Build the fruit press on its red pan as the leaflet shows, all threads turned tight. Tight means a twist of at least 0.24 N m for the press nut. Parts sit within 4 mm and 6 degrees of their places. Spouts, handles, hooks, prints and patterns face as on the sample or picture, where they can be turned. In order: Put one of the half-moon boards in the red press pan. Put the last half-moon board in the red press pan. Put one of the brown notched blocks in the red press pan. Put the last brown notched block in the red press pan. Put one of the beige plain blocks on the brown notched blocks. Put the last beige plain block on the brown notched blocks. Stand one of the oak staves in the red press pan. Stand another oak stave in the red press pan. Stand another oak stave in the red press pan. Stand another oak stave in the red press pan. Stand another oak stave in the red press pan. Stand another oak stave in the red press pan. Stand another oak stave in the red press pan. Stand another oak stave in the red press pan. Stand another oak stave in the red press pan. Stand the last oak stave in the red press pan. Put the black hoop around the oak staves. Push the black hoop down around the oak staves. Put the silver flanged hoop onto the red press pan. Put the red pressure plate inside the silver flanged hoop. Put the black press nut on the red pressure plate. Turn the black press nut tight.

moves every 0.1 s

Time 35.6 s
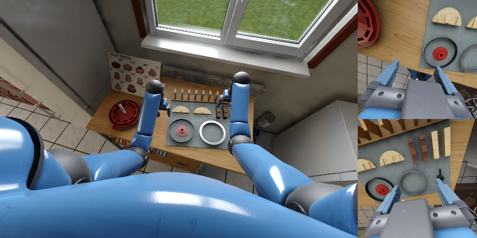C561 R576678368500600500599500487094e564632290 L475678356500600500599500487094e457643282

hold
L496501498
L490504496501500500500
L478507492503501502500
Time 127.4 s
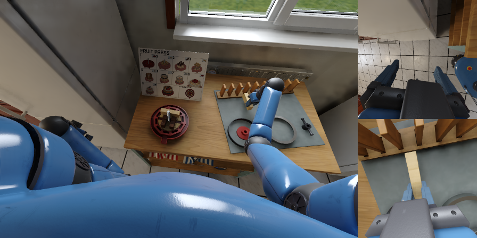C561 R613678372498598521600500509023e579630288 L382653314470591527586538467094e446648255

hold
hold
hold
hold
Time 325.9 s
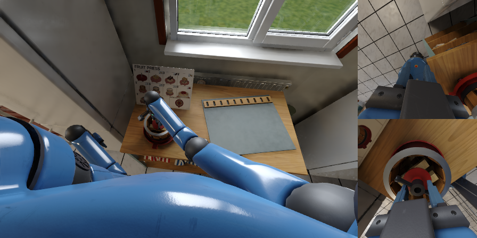C561 R470688349500600500571500430050e520626286 L389696307500600499567501574036e448648254

R500500500500528500500
R500499500500522500500
R500499500500516500500
R500499500500511500497
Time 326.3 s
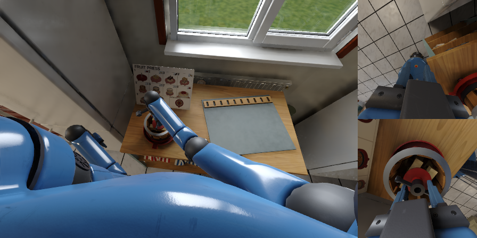C561 R470688349500600500548500412051e520626286 L389696307500600499567501574036e448648254

R500499500500508500509
R500499500500506500500
R500499500500504500500
hold
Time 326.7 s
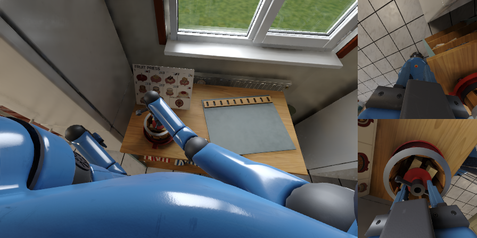C561 R470688349500600500544500410051e520626286 L389696307500600499567501574036e448648254

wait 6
R499499500
hold
hold
R499499500500504500500
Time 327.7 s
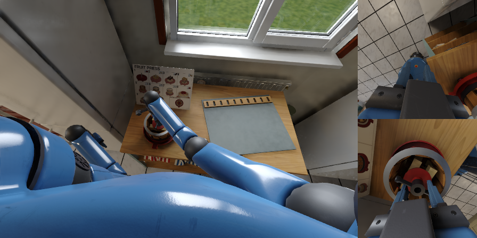C561 R470688349501600500543500410051e519625286 L389696307500600499567501574036e448648254

R499499500500506500500
R499499499500506501500
hold
R499499500500504500500
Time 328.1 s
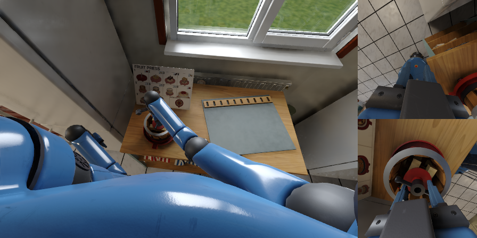C561 R470688348500600500540500408051e519626285 L389696307500600499567501574036e447648254

hold
hold
hold
R499499500500499500511
R499497499500496500500
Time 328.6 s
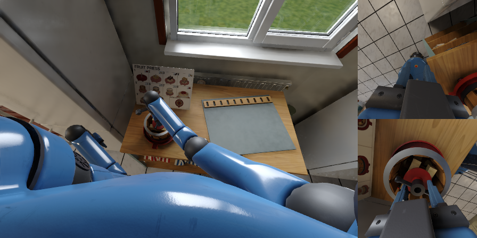C561 R470688349501600500541500409050e519625286 L389696307500600499567501574036e448648254

R499491500500497501500
R500485500
R501480499
R503478495500500500532
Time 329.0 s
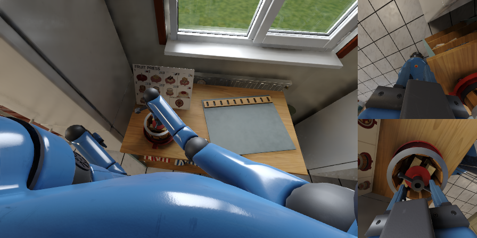C561 R470682349500600500544500410062e520626286 L389696307500600499567501574036e448648254

R509474487503500502500
R516473478505500504500
R524477469506500505500
R529482464506500505500
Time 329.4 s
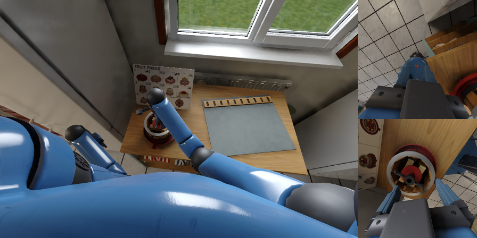C561 R477671340494600507543509410094e528635275 L389696307500600499567500574036e448648254

R529488464506500505500
R526492468505500504500
R519496477503500502500
R511498486501500501500
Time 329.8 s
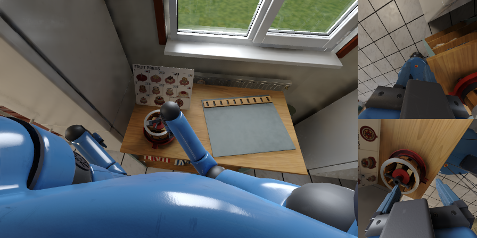C561 R487666327488598515542519411094e539644261 L389695308500600499567500574036e447648255

R504499493
R501500498
hold
hold
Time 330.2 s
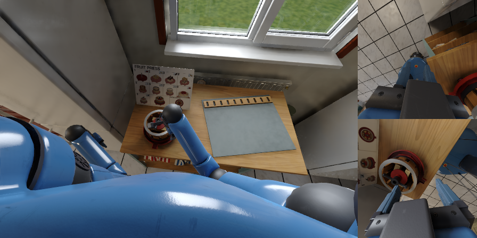C561 R489666324488598515542519411094e540644259 L389696307500600499567501574036e448648254

hold
hold
hold
hold
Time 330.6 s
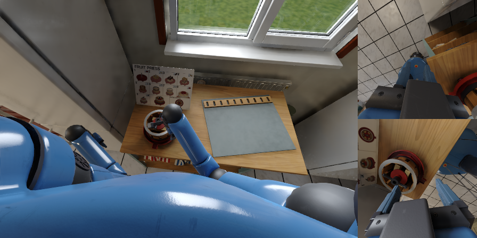C561 R489666325488598515542519411094e540644260 L389696307500600499567501574036e448648254

hold
hold
hold
hold
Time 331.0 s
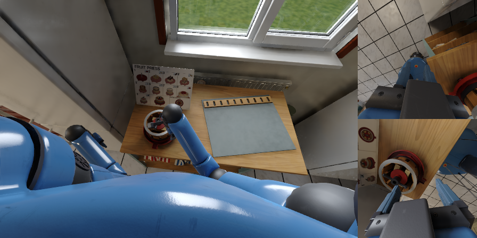C561 R489666325488598515542519411094e540644259 L389696307500600499567501574036e448648254

done
